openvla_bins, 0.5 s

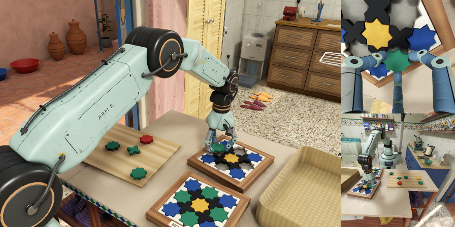R 169 118 1018, 0 88 48, -94 -17 30, 45, tips 0 -31 146, 27 15 146, -26 15 146. Base. Camera 641, 0 -88 -48

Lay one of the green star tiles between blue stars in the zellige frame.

128 132 130 128 126 127 54 128 128 128 128 128 128 127 128 128 128 128 128
